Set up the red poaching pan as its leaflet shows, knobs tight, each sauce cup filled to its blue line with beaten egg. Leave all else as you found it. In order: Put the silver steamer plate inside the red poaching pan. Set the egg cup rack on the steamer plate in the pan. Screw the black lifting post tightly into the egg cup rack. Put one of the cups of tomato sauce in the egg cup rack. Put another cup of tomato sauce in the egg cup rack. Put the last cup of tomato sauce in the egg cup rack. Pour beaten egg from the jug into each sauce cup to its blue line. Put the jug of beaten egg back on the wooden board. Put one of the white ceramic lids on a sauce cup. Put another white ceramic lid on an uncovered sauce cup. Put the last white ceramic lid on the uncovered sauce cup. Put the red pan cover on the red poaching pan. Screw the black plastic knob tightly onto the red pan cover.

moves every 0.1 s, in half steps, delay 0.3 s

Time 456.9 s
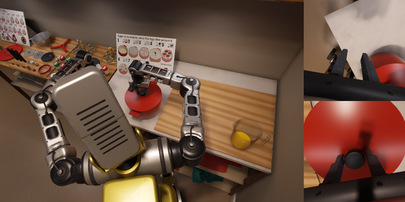C554 R459709418500600500402500522047e522659383 L397692425500600500585500553030e370636358

R502500500500432500500
R500500500500474500500
R500500500
hold
R500500500500508500460
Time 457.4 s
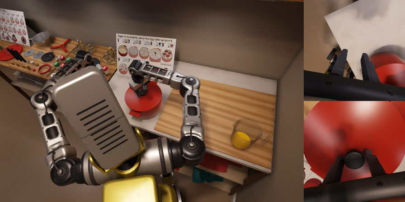C554 R459709418500600500423500436047e522659383 L397692425500600500585500553030e370636358

R500500500500546500460
R500500500500590500490
R500500500500610500490
R500500500500614500490
R500500500500614500500
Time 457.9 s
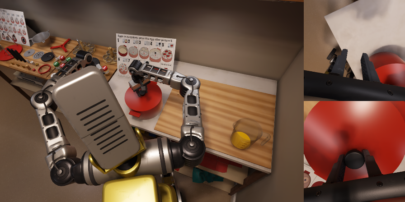C554 R459709418500600500412500452038e522659383 L397692425500600500585500553030e370636358

R500500500500614500500
R500500500500616500500
R500500500500616500500
R500500500500614500500
R500500500500614500500
